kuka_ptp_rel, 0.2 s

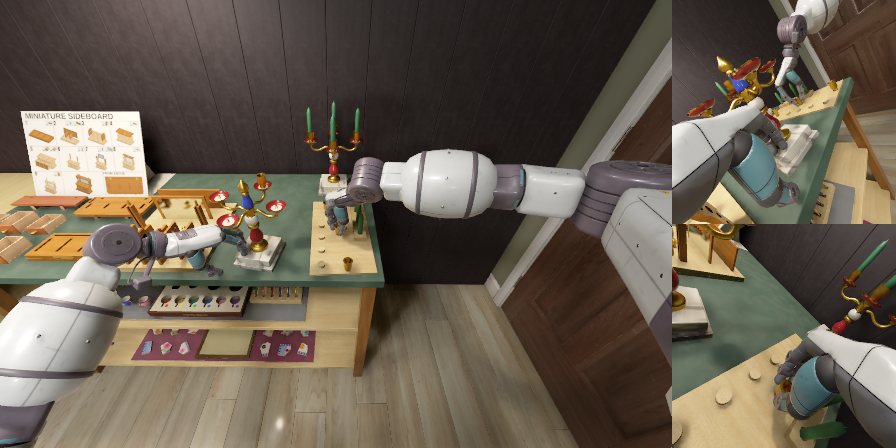R joints 103 60 -87 105 50 -58 55, 779 -294 41, 0 0 -100, 100 3 0, 14, tips 22 39 153, 34 71 155, 8 75 154. L joints 65 28 -31 94 79 -65 -42, 770 40 43, 13 -34 -93, -29 88 -36, 61, tips 22 -17 153, 30 -99 155, 6 -99 154. Torso joints 418. Base. Head -24 40. Camera 218 -35 560, 71 -32 -64, -41 -91 0

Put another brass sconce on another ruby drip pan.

R: PTP_REL {A1 0.01, A2 0.03, A3 0.01, A4 0.05, A5 -0.02, A6 -0.02, A7 0.02}
R: GRIP(0.1)
L: PTP_REL {A1 -0.01, A2 0.02, A3 0.01, A4 0.06, A5 -0.01, A6 0.00, A7 0.03}
L: GRIP(46.4)
